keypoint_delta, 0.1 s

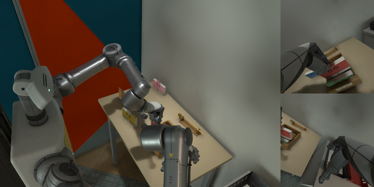R 142 706 469, 0 100 0, 92 0 39, 104, tips 9 -10 133, 25 112 135, 7 113 135, -11 113 131. L 97 811 768, 17 99 -2, -82 13 -56, 0, tips 17 -43 134, 18 -55 136, 7 -49 68, -11 -46 61. Base. Camera 995, 0 63 78, 100 -1 0

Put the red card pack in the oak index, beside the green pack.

R500500500500500500500500500 L498518503500500501500500501t504469485i507533482m500500500r500501500 B500500500
